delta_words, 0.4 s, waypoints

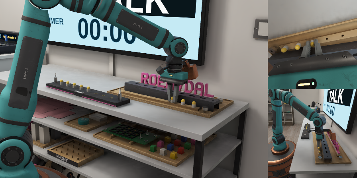R 176 383 1307, 0 100 0, -80 0 60, 15. Base. Camera 416, 1 25 97, 100 -3 0

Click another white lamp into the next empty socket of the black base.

R left 32 up 31 away 10 close 15 B500500500
